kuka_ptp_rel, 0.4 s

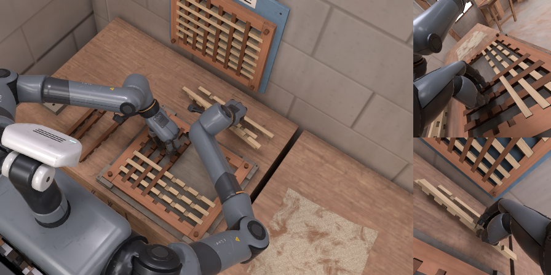R joints 49 31 -61 88 20 -68 68, 664 -45 940, 6 0 -100, 100 0 6, 7, tips 17 36 122, 25 61 124, 6 59 124, -13 41 58. L joints 38 57 -53 118 85 -56 -34, 466 62 940, 0 -4 -100, -1 100 -4, 18, tips 16 -29 123, 25 -64 124, 6 -64 124, -13 -41 62. Torso joints 738. Base. Camera -75 -387 2264, 43 24 -87, 59 -81 7

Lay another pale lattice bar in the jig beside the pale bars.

R: PTP_REL {A1 -4.49, A2 5.72, A3 0.55, A4 18.17, A5 0.92, A6 -11.33, A7 3.14}
R: GRIP(0.0)
R: SET_ring({ring_x -0.1, ring_y 1.3, ring_z -1.1})
L: PTP_REL {A1 -6.39, A2 11.04, A3 7.34, A4 -0.47, A5 12.60, A6 -0.38, A7 -13.61}
L: GRIP(18.7)
L: SET_ring({ring_x 0.2, ring_y 1.0, ring_z 2.1})
